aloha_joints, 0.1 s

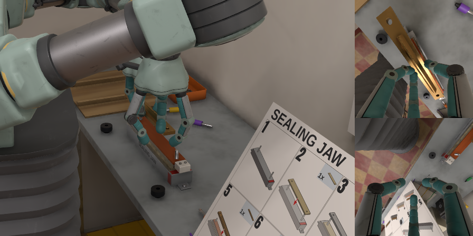R joints 119 25 -107 127 -95 85 -123, 353 -74 199, 0 0 -100, 97 24 0, 41, tips 0 -29 146, 25 14 146, -25 14 147. L joints 81 54 -83 128 -132 115 47, 386 239 95, 0 1 -100, 98 19 0, 14, tips 0 33 146, 3 -4 145, -6 -4 144. Torso joints 380. Base. Camera 132 -972 688, 24 86 -44, 97 -25 4
[1.422, 0.939, -1.455, 2.243, -2.310, 2.001, 0.823, 0.10, 0.000, 0.033, 0.146, 0.003, -0.004, 0.145, -0.006, -0.004, 0.144, 2.084, 0.434, -1.866, 2.222, -1.659, 1.479, -2.151, 0.29, 0.000, -0.029, 0.146, 0.025, 0.014, 0.146, -0.025, 0.014, 0.147, 0.380, 0.000, 0.000, 0.000]

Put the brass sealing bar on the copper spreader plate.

[1.413, 0.805, -1.452, 2.212, -2.335, 2.021, 0.913, 0.26, 0.000, -0.005, 0.125, -0.034, 0.020, 0.100, 0.031, 0.018, 0.104, 2.084, 0.433, -1.865, 2.224, -1.659, 1.478, -2.148, 0.29, 0.000, -0.029, 0.146, 0.025, 0.014, 0.146, -0.025, 0.014, 0.146, 0.380, 0.000, 0.000, 0.000]
